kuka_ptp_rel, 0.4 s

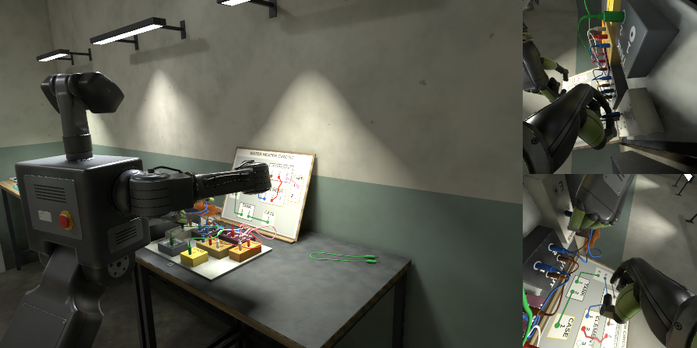R joints 87 24 -104 115 5 -74 30, 549 -13 183, 83 -35 -43, 43 90 11, 12, tips 17 28 106, 17 66 108, 6 43 74, -10 40 67, -21 39 59. L joints 49 54 -71 111 43 -20 -37, 525 118 69, 78 -8 -61, 1 99 -12, 1, tips 16 -34 107, 19 -56 108, 7 -45 63, -10 -43 56, -22 -42 51. Torso joints 396. Base. Camera -542 -820 564, 86 46 -21, 46 -89 -4

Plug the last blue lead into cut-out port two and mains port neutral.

R: GRIP(12.6)
L: PTP_REL {A1 0.03, A2 -0.07, A3 -0.10, A4 -0.19, A5 0.05, A6 0.13, A7 -0.09}
L: GRIP(0.5)
L: SET_thumb({thumb_x 1.5, thumb_y -0.8, thumb_z -0.8})
